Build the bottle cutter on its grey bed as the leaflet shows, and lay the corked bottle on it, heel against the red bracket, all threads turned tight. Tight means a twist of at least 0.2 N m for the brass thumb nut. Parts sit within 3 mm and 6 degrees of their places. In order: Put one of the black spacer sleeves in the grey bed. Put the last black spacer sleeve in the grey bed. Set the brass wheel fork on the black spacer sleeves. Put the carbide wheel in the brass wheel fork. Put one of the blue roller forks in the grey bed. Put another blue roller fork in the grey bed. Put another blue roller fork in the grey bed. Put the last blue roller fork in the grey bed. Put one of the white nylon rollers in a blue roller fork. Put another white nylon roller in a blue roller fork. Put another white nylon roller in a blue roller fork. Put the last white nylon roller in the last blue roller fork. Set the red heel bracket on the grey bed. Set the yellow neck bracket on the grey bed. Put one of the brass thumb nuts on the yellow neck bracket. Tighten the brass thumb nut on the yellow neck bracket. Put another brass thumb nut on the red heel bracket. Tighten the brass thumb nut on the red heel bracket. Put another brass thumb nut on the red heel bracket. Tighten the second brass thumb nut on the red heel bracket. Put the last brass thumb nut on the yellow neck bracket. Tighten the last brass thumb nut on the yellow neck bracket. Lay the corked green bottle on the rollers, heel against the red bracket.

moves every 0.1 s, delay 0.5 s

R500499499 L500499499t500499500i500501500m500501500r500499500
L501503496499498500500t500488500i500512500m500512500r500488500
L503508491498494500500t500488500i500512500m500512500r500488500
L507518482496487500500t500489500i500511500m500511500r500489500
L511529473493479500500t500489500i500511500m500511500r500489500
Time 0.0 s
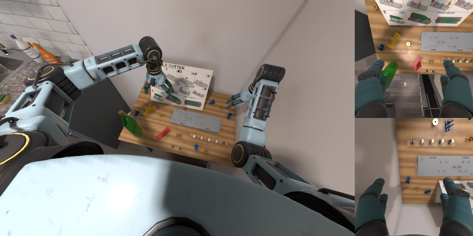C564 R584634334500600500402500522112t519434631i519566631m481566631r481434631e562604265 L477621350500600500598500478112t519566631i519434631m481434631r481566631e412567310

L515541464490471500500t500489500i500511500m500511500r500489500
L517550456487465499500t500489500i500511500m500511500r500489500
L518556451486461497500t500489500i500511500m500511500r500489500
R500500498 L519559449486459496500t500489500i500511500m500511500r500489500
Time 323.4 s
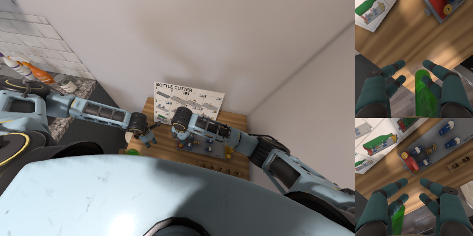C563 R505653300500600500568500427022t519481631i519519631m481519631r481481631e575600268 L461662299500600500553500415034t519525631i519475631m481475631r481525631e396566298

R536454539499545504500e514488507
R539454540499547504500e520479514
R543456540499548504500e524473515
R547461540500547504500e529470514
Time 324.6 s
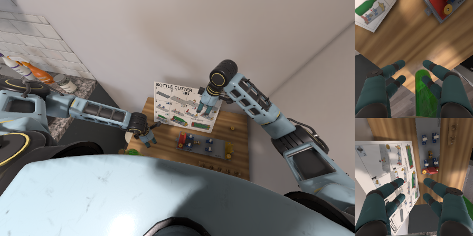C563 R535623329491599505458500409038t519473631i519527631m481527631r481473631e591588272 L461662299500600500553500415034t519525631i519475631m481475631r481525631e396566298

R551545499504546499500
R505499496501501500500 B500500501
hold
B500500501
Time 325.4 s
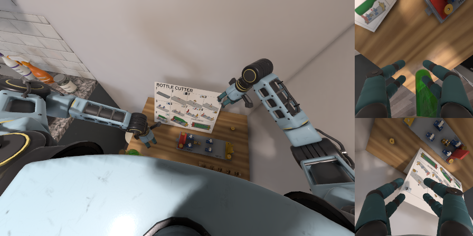C564 R563625337494599514409500458038t519473631i519527631m481527631r481473631e602588262 L462662299500600500553500415034t519525631i519475631m481475631r481525631e397566298

L492501513
L484504526
L476506539
L468509552
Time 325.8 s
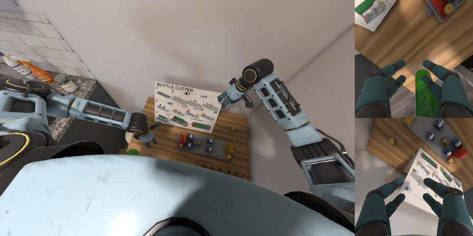C564 R564625338493599514409500459038t519473631i519527631m481527631r481473631e602588262 L462662299500600500553500415034t519525631i519475631m481475631r481525631e397566298

L463510560
L463509561
L466507554
L475505542
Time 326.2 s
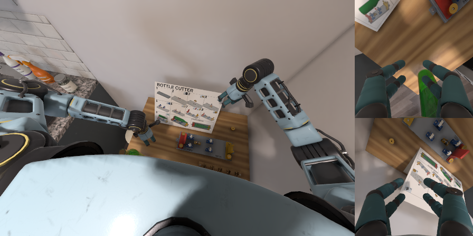C564 R564625338493599514409500459038t519473631i519527631m481527631r481473631e602588262 L459662303500600500553500415034t519525631i519475631m481475631r481525631e396565297

L483503529
L491501515
hold
hold
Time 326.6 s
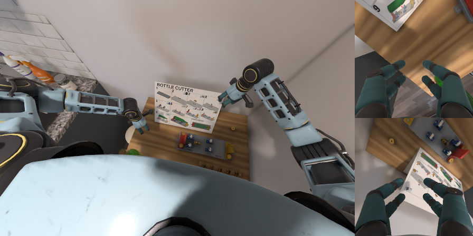C564 R564625338493599514409500460038t519473631i519527631m481527631r481473631e602588262 L448666321500600500553500415034t519525631i519475631m481475631r481525631e394562296

L501499499
hold
hold
B495500499
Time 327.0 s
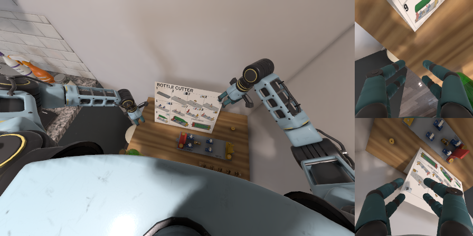C564 R564625338493599514409500460038t519473631i519527631m481527631r481473631e602588262 L440668333500600500553500415034t519525631i519475631m481475631r481525631e395562297

B483502500
B467504500
B454505500
B501500500
R504504508
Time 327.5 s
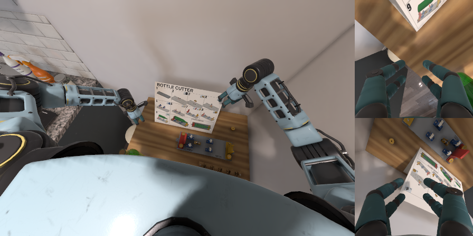C564 R564625338493599514409500459038t519473631i519527631m481527631r481473631e602588262 L440668334500600500553500415034t519525631i519475631m481475631r481525631e395562297

hold
hold
hold
hold
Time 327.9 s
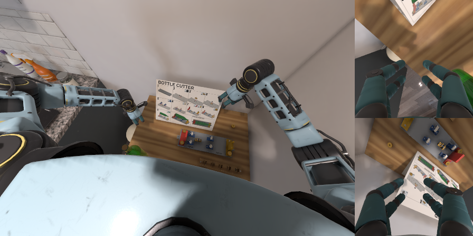C563 R564624338493599515409500459038t519473631i519527631m481527631r481473631e603588264 L440667334500600501553501415034t519525631i519475631m481475631r481525631e395562299

L500498497
hold
hold
hold
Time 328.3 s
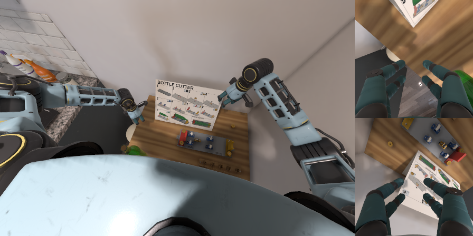C564 R563626338493599514409499459038t519473631i519527631m481527631r481473631e600588262 L439668333500600500553500415034t519525631i519475631m481475631r481525631e394562296

hold
hold
hold
hold
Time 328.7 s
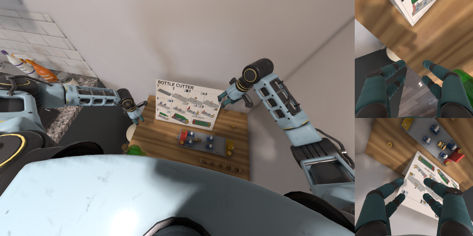C563 R564625338493599515409500459038t519473631i519527631m481527631r481473631e601588264 L439668334500600501553500415034t519525631i519475631m481475631r481525631e394562298

hold
hold
Re489511499
Re478521498
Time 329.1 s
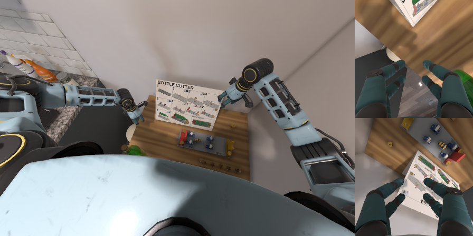C564 R563625338493599514409499459038t519473631i519527631m481527631r481473631e601588263 L439668334500600500553500415034t519525631i519475631m481475631r481525631e394562297

Re468529497
Re462530497
Re463526498
hold
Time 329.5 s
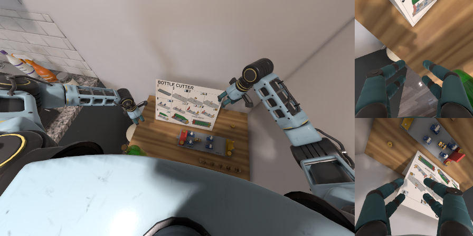C563 R563625338493599514409499459038t519473631i519527631m481527631r481473631e601588263 L439668334500600500553500415034t519525631i519475631m481475631r481525631e394562297

hold
hold
hold
hold
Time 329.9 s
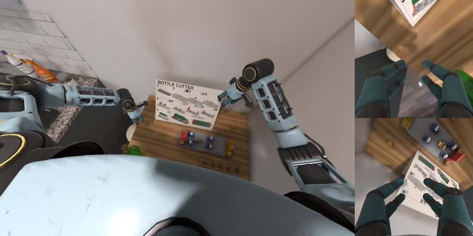C563 R563625338492599515409499459038t519473631i519527631m481527631r481473631e593596262 L439668334500600500553500415034t519525631i519475631m481475631r481525631e394562297

B496500500
B483500500
B467500500
B456500500
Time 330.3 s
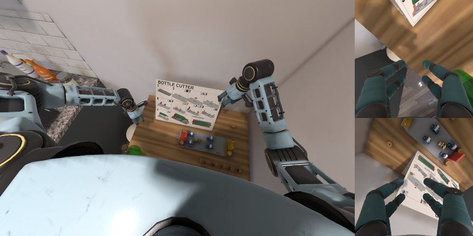C564 R564625338493599514409499459038t519473631i519527631m481527631r481473631e587600261 L439668334500600500553500415034t519525631i519475631m481475631r481525631e394562297

B452500500
B457500500
B469500500
B486500501
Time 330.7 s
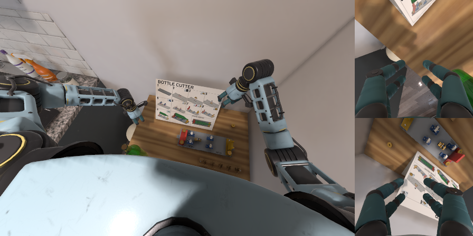C564 R563626337493599514409499459038t519473631i519527631m481527631r481473631e586600259 L439668333500600500553500415034t519525631i519475631m481475631r481525631e393562295

B498500508
B502501522
B502501539
B501501553
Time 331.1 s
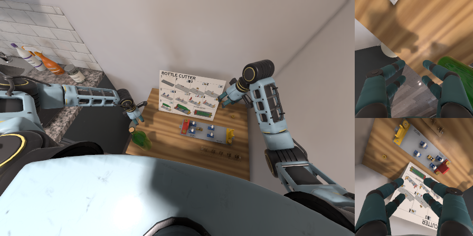C563 R564624338493599515409500459038t519473631i519527631m481527631r481473631e587600264 L439667335500600501553501415034t519525631i519475631m481475631r481525631e394562300

B500501563
B499501568
B499501570
B500501567
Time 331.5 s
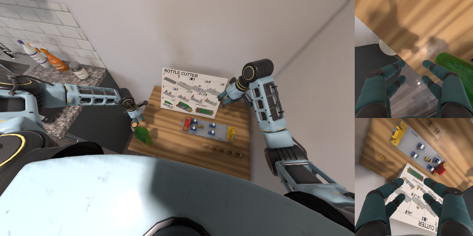C564 R563626338493599514409499459038t519473631i519527631m481527631r481473631e586599261 L439668334500600500553500415034t519525631i519475631m481475631r481525631e394562297

B501501559
B500500548
B500500535
B500500519
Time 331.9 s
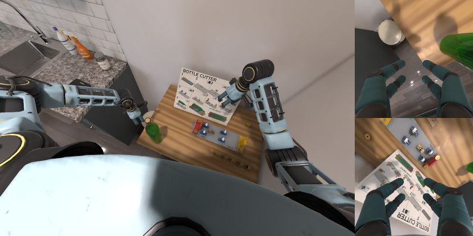C563 R564625338493599515409500459038t519473631i519527631m481527631r481473631e587600262 L439668334500600501553501415034t519525631i519475631m481475631r481525631e394562298

hold
hold
hold
hold
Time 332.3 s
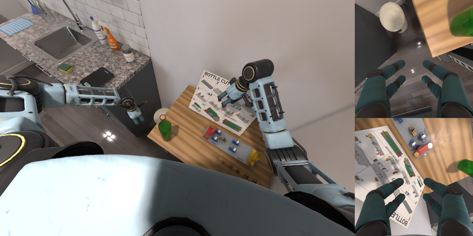C564 R564625338493599514409500459038t519473631i519527631m481527631r481473631e587600261 L439668334500600500553500415034t519525631i519475631m481475631r481525631e394562297

hold
hold
hold
hold
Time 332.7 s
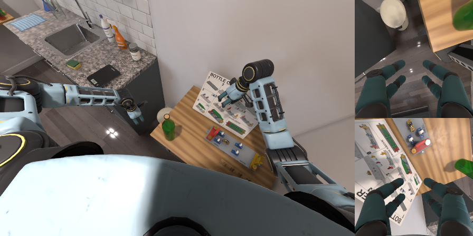C563 R564625338493599514409500459038t519473631i519527631m481527631r481473631e587600262 L439668334500600501553500415034t519525631i519475631m481475631r481525631e394562298

hold
R501500499 L501500499
R500505499e500505501 L500505499e501506501
R500514498e500514501 L500513499e501515501
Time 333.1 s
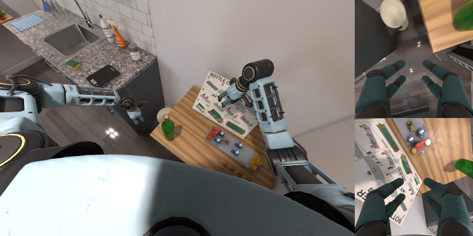C564 R563625338493599514409500459038t519473631i519527631m481527631r481473631e587600261 L439668334500600500553500415034t519525631i519475631m481475631r481525631e394562297

R500523498e500523500 L500523498e501524501
R501530498e499528500 L501529499e502529502
R501532499e499529500 L501532499e503531502
R501530499e500528500 L501529499e502530501
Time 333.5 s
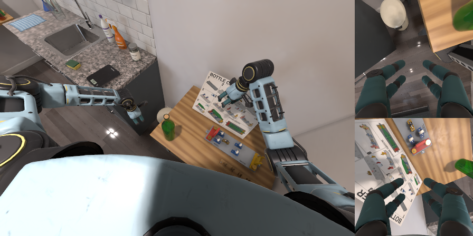C563 R563625338493599514409500459038t519473631i519527631m481527631r481473631e586600261 L439668334500600500553500415034t519525631i519475631m481475631r481525631e394562297

R501522499e500526503 L501522499e499526500
hold
R500505498 L500505499
hold
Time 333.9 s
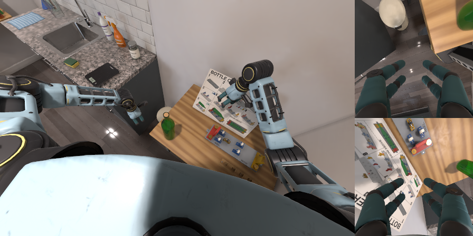C563 R563626338493599514409500459038t519473631i519527631m481527631r481473631e587600261 L439668334500600500553500415034t519525631i519475631m481475631r481525631e394563298

L500501498
hold
R501500499
hold
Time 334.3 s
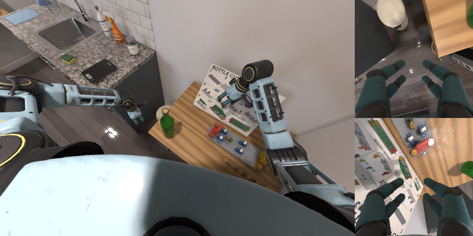C564 R564625338493599514409500459038t519473631i519527631m481527631r481473631e587600261 L439668334500600500553500415034t519525631i519475631m481475631r481525631e394562297

R503499498500503500500
R507499497500506500500
R514500495500514500500
R523500493499522500500
R532500490499532500500
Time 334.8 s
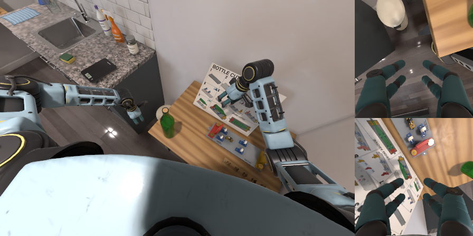C563 R563625338493599514409500459038t519473631i519527631m481527631r481473631e587600261 L439668334500600500553500415034t519525631i519475631m481475631r481525631e394562297

R539500488499540500500
R544500485498545500500
R546500484498548500500
R546500483498549499500e499505491
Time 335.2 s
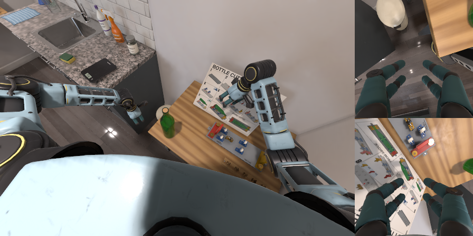C563 R566625337494599515405499468038t519473631i519527631m481527631r481473631e587600261 L439668334500600500553500415034t519525631i519475631m481475631r481525631e394562297

R546500482498549499500e498505492
R546500481498548500500e500503492
R545500480498548500500e510498491
R545500479499548500500e519494489
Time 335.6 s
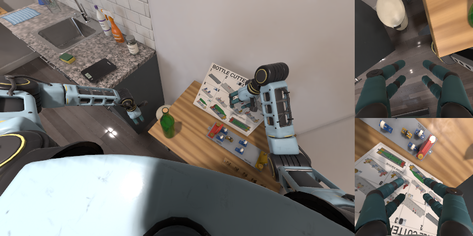C563 R579625334500599514401499511038t519473631i519527631m481527631r481473631e588602257 L439668334500600500553500415034t519525631i519475631m481475631r481525631e394562297

R544500479499548500500e525491488
R544500478499548501500e526489488
R543499478499548501500e524489488
R542499478499548501500e521489488
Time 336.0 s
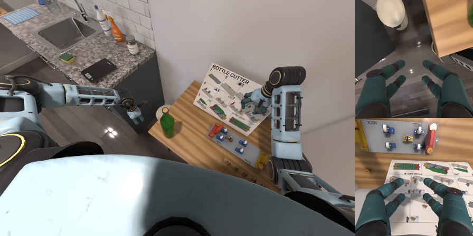C563 R594625328507599510421499561038t519473631i519527631m481527631r481473631e588603254 L439668334500600500553500415034t519525631i519475631m481475631r481525631e394562297

R540499478500548501500e519490488
R539500477500548501500e516491489
R537501477501548501500e513493489
R534505478501547501500e512493489
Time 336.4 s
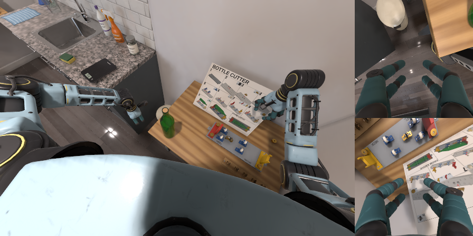C563 R608625322510599504464499593038t519473631i519527631m481527631r481473631e595601249 L439668334500600500553500415034t519525631i519475631m481475631r481525631e394562297

R531510480501546501500e514491486
R527517482501545501500e516490484
R522524484501544500500e511494485
R518529486502545500500
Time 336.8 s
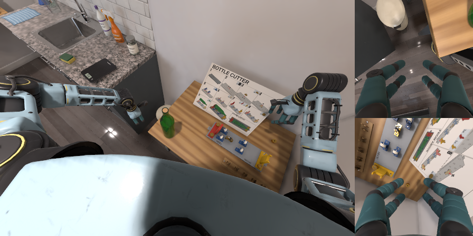C563 R621625315509600499517500598038t519473631i519527631m481527631r481473631e601598245 L439668334500600500553500415034t519525631i519475631m481475631r481525631e394562297

R515533486502547500500
R513534488502549499500
R512535488502550499500
R511535490502551499500
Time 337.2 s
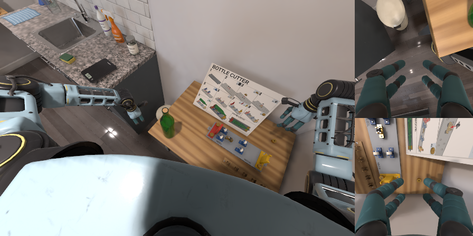C563 R631629309506600496564500577038t519473631i519527631m481527631r481473631e606596241 L439668334500600500553500415034t519525631i519475631m481475631r481525631e394562298

R511536490502552499500
R511536492502552499500
R512536493502552499500
R512536495502551498500
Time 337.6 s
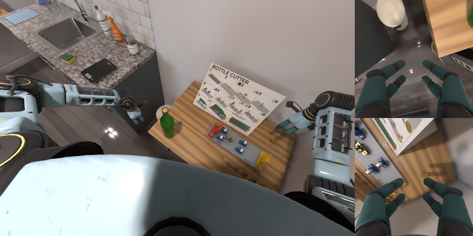C563 R636640305503600495594499533038t519473631i519527631m481527631r481473631e605597238 L439668334500600500553500415034t519525631i519475631m481475631r481525631e394562298

R512536496502550498500
R512536497502548498500
R513535497502544499500
R512533497502538499500
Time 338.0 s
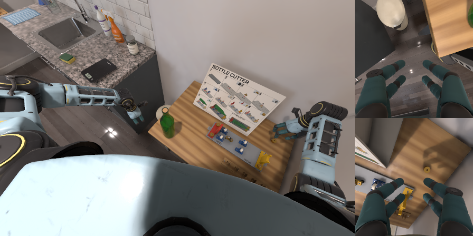C563 R640652302500600496597499476038t519473631i519527631m481527631r481473631e599602239 L439668334500600500553500415034t519525631i519475631m481475631r481525631e394562298

R509529498502530499500
R507523499501520499500
R504517499501512499500
R502510500
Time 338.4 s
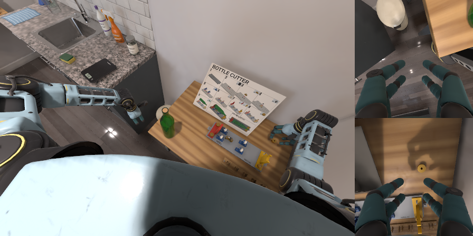C563 R644664301500600498569499428038t519473631i519527631m481527631r481473631e595603243 L439668334500600500553500415034t519525631i519475631m481475631r481525631e394562298

hold
hold
R499500499500500499500
hold
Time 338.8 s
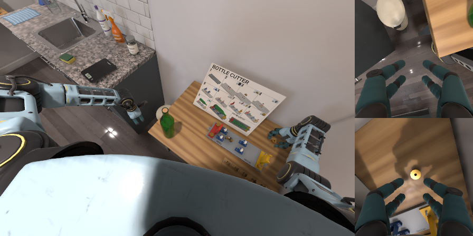C563 R647673300499600500542500409038t519473631i519527631m481527631r481473631e594602247 L439668334500600500553500415034t519525631i519475631m481475631r481525631e394562298

hold
hold
hold
hold
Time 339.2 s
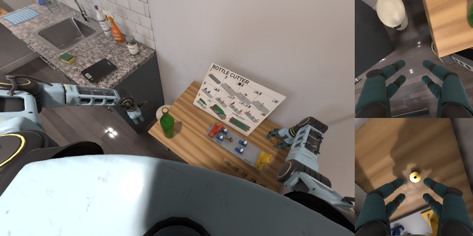C563 R648675300500600500539500408038t519473631i519527631m481527631r481473631e594602248 L439668334500600500553500415034t519525631i519475631m481475631r481525631e394562298

hold
R499499499
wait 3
R501502499
R502505498
R502510497
R502514497
R501514498
R500512499
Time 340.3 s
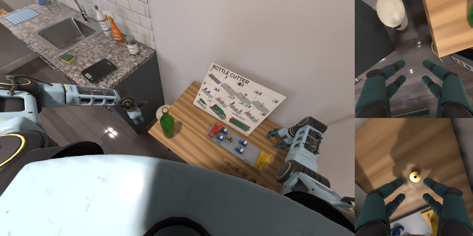C563 R648675300500600500539500408038t519473631i519527631m481527631r481473631e594602248 L439668334500600500553500415034t519525631i519475631m481475631r481525631e394562298

hold
hold
R500500499
hold
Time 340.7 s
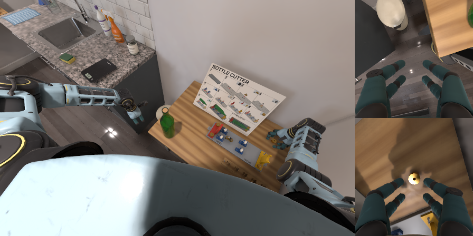C563 R648678300500600500539500408038t519473631i519527631m481527631r481473631e595601249 L439668334500600500553500415034t519525631i519475631m481475631r481525631e394562298

hold
hold
Rt500506500i500495500m500494500r500505500
hold
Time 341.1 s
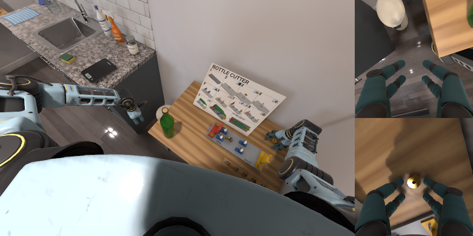C563 R648681300500600500539500408038t519473631i519527631m481527631r481473631e595600251 L439668334500600500553500415034t519525631i519475631m481475631r481525631e394562298

Rt500506500i500495500m500494500r500505500
Rt500506500i500495500m500494500r500505500
Ri500495500r500505500
Rt500504499i500495499m500495499r500505499
Rt500507497i500489496m500490496r500510496
Rt500509496i500487495m500488495r500512495
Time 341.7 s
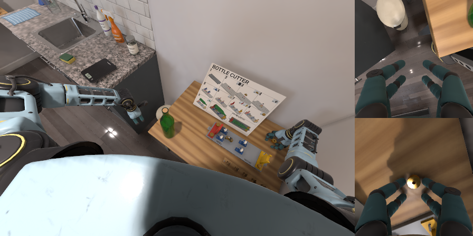C563 R649681300500600500539500408029t519478631i519523631m481523631r481477631e595600251 L439668334500600500553500415034t519525631i519475631m481475631r481525631e394562298

R499497499t500506498i500490497m500493498r500506498
R499494499i500492498m500499500r500501500
R499487499t500504499m500502501r500498501
R500480499500500501500i500493498m500503501r500497501
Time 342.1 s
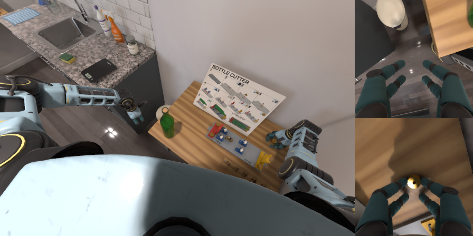C563 R649681300500600500539500408022t519482631i519520631m481517631r481483631e595600251 L439668334500600500553500415034t519525631i519475631m481475631r481525631e394562298

R500474499t500503499i500494498m500504501r500496501
R500470499t500502499i500495498
R499472499
R499478498t500504499i500493498m500499500r500501500
